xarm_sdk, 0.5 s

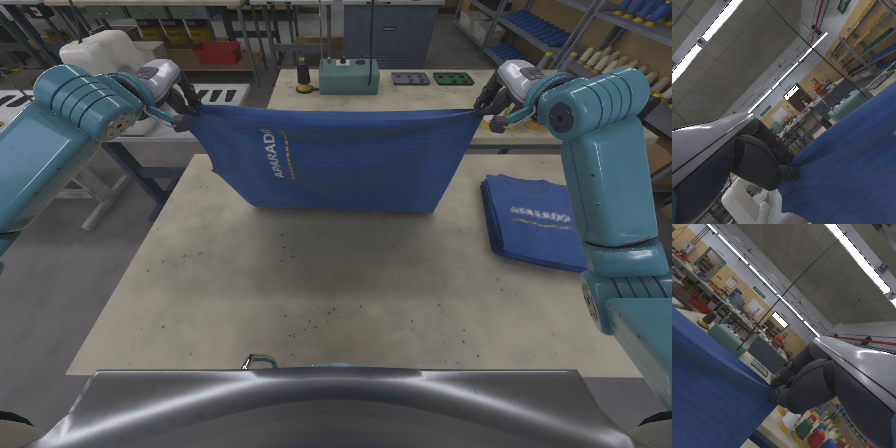R 614 -317 368, 58 0 -81, 81 0 58, 0, tips 16 34 125, 22 49 125, 2 47 125. L 617 307 369, 59 0 -81, -81 0 -59, 1, tips 15 -33 125, 22 -49 125, 5 -50 125. Base. Head 0 54. Camera 121 0 613, 58 0 -81, 0 -100 0
right.set_servo_cartesian([614.2, -317.1, 368.4, 144.2, 0.2, 90.0])
right.set_gripper_position(0)
right.move_thumb(15.6, 34.1, 124.7)
right.move_index(21.8, 48.9, 125.2)
right.move_middle(2.4, 46.8, 124.7)
left.set_servo_cartesian([616.8, 307.3, 368.5, -144.2, 0.2, -89.9])
left.set_gripper_position(9)
left.move_thumb(15.4, -33.4, 124.7)
left.move_index(21.8, -48.6, 125.1)
left.move_middle(5.3, -50.4, 125.2)
base.move(0.0, 0.0, 0.0)
head.move(0.0, 54.3)

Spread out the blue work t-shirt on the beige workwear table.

right.set_servo_cartesian([597.0, -316.7, 351.9, 145.9, 0.2, 89.9])
right.move_thumb(18.8, 65.1, 111.8)
right.move_index(18.2, 28.4, 114.9)
right.move_middle(5.3, 38.9, 120.6)
left.set_servo_cartesian([600.2, 307.4, 352.1, -146.1, 0.2, -89.9])
left.set_gripper_position(0)
left.move_thumb(19.0, -65.2, 110.9)
left.move_index(18.2, -29.2, 115.2)
left.move_middle(5.0, -40.4, 119.7)
base.move(0.1, 0.1, 0.0)
head.move(-0.1, 54.3)
